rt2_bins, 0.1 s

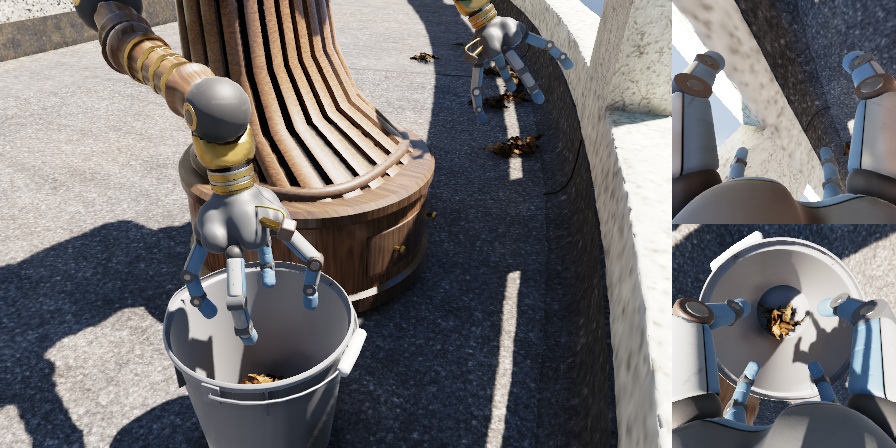R 261 -509 289, 18 -6 -98, -86 -49 -13, 127, tips 0 -73 179, 73 0 179, 0 73 179, -74 0 179. L 398 315 405, 57 14 -81, -67 -50 -55, 195, tips 0 110 179, 110 0 179, 0 -110 179, -110 0 179. Camera 679 -973 797, -45 73 -52, 85 52 0

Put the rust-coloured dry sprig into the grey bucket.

0 128 128 139 128 127 128 89 128 128 128 128 128 128 128 128 128 128 128 128 128 128 128 128 128 128 0 128 128 128 128 128 128 128 128 128 128 128 128
